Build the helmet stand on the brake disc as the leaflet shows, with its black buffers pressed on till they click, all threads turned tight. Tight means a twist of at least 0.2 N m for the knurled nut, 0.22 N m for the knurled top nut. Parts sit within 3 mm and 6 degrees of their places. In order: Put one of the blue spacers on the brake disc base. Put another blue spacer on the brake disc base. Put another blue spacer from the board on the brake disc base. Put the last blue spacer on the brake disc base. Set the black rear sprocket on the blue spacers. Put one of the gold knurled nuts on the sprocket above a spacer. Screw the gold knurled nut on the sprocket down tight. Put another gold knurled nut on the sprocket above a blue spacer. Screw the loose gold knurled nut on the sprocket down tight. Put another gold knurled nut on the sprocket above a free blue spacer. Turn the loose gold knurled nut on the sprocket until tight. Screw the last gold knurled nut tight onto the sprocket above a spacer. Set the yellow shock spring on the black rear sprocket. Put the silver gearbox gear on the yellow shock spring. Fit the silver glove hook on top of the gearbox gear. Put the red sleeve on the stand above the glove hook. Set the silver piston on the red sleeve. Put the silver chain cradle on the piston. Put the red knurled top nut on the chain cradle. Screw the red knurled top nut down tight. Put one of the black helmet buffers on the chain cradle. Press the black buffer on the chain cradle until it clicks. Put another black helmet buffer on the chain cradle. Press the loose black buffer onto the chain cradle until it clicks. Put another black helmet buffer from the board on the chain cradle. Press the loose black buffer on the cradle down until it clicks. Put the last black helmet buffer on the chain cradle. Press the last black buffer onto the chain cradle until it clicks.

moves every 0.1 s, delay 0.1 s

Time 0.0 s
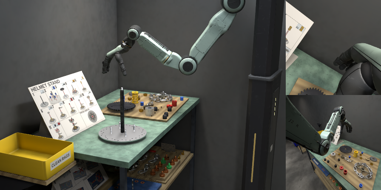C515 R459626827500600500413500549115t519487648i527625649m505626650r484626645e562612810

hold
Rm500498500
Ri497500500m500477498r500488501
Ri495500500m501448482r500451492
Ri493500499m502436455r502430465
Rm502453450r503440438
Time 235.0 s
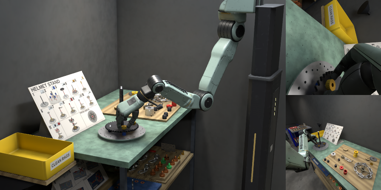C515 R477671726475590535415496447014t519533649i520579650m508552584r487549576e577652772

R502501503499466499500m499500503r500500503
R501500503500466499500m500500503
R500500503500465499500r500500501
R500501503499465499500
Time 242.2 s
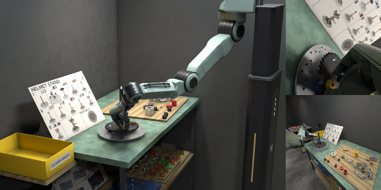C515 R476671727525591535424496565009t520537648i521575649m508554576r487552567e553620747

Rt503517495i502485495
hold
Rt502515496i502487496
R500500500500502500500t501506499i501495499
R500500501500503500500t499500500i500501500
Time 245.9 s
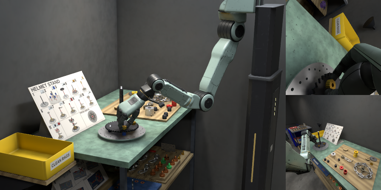C515 R477671726473591532419496442008t519537648i521575649m508553578r487550569e578654775

R497500499501540500500t504517495r499501499
R496500499501539500500i502486496
R496500500501537500500t503515496i502487496
R497500501501533500500t503514496
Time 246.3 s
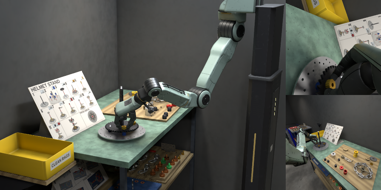C515 R477671726496591542400497497009t519537648i521575649m508554576r486551567e570645762

R497500501501531500500i502488496
R497500501500528500500
R498500501500524500500t503516495i502487496
R498500501500522500500t503518495i502485496
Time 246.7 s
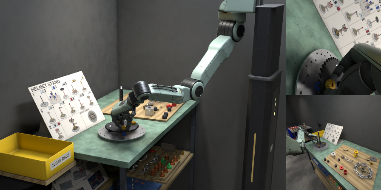C515 R476671727515591539410496543009t519536648i521575649m508554576r486551567e560630752

R498500501500520500500t502513496i501489497
R499500502500514500500t501504499i501497499
Rt500499500i500500499
R501500500499493500500i500501500
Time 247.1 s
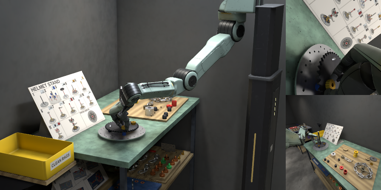C515 R476671727526591534426496567010t519536648i521575649m508554576r486551567e551617746

R501500499500483500500t501499500i500501500
R502500499500480500500
R502500500500478500500
R503500500500474500500
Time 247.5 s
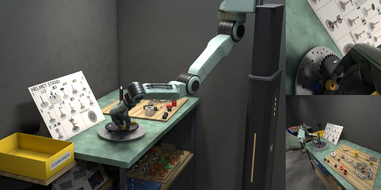C515 R476671727519591538415496552013t520534648i521577649m508554576r486551567e557626750

R503500499500471500500
R503500499500469500500
R503500500500466500500
R504501501500463500500
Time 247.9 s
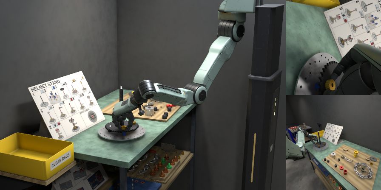C515 R476671726502591542401497512013t520534648i521577649m508554576r486551567e567641758

R504501502500461500500
R503500502500461500500
R503500502499463500500
R502501502499464500500i500499500
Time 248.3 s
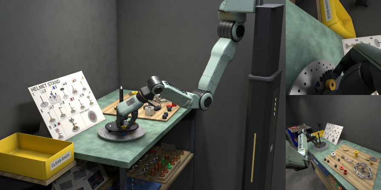C515 R477671726478590537410497456013t520534648i521578649m508554576r486551567e576652772

R502501503499465500500
R502500503499466499500
R501501503499466499500
R500501503500465499500
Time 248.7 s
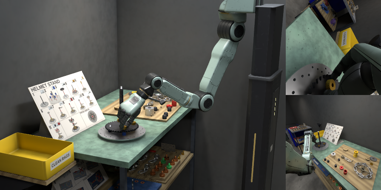C515 R477671727462590521446497416013t520534648i521578649m508554576r486551567e579656782

R500501503500465499500
R500500503499465499500
R499501503499471499500i500499501m500499514r501497512
R499500502500483499500t500504499i500498500
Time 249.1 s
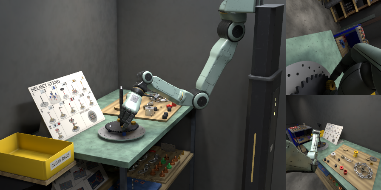C515 R478671727456590499495497400013t520534648i521577649m508554576r486551567e572654787

R500501500500502498500t500514497i501489497m500500508r501499507
R500500498500522498500t502523493i503481493m500500497r500501497
R500500497500533499500t502524492i503479492m500500496r500500496
R500500496500536500500t503524492i503478492m500500496r500500497
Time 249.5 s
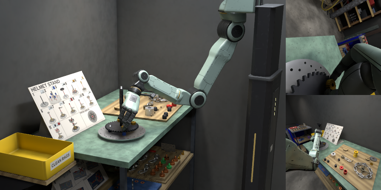C515 R477671727458591499495497400009t519536648i521575649m508553586r487549577e571654787

R499499497500536501500m500500496r500500497
R499500497500535501500r500501497
R498500497500535501500m500500496r500501497
R498499497500535500500m500500496r500501497
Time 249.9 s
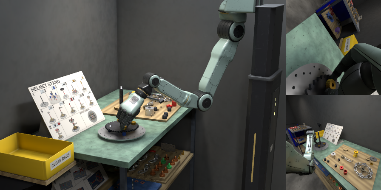C515 R477671727463591520445496416008t519537648i521575649m508552581r487549572e578656782

R497499498501536500500
R497500498501538500500t504523493i504479493m500501497r500501497
R497500499501539501500
R497500499501539501500
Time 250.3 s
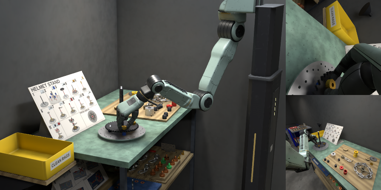C515 R477671727480591537410497457008t519537648i521575649m508553577r487550569e576652772

R496500499500539500500t503521493i502481493r499501499
R496500500500536500500t503519494i502482494
R497500500501533500500t503518495i502483495
R497500501501531500500
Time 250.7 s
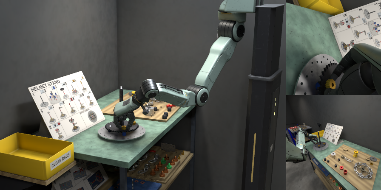C515 R477671726502591542401497513008t519537648i521575649m508554576r486552567e567641759

R497500501500527500500t503517495i502484495
R498500501500523500500t503516495i502485495
R498500502500521500500t503515496i502487496
R498500502500518500500t503514496i502488496
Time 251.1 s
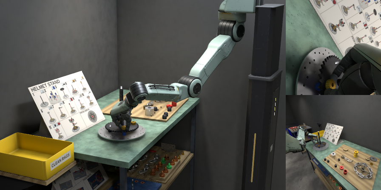C515 R476671727519591538415496552009t519537648i521575650m508554576r486552567e557626750

R499500501500510500500i502487496
Rt503515496
Rt503516495i502486495
R500500501500500500500t503517495i502485495
